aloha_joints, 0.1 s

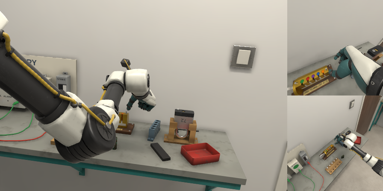R joints 19 33 83 25 -53 61, 588 -463 113, 47 39 -79, 64 -77 0, 26, tips 15 18 125, 15 75 125, 6 44 74, -10 40 66, -21 39 59. Torso joints 432. Base. Camera -321 -466 441, 96 -3 -29, -1 -100 7
[0.329, 0.584, 1.446, 0.440, -0.917, 1.061, 0.28, 0.015, 0.018, 0.125, 0.015, 0.075, 0.125, 0.006, 0.044, 0.074, -0.010, 0.040, 0.066, -0.021, 0.039, 0.059, 0.432, 0.000, 0.000, 0.000]

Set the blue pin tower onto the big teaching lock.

[0.319, 0.543, 1.453, 0.239, -0.946, 1.270, 0.28, 0.016, 0.017, 0.124, 0.015, 0.075, 0.125, 0.006, 0.044, 0.074, -0.010, 0.040, 0.065, -0.021, 0.039, 0.060, 0.432, 0.000, 0.000, 0.000]
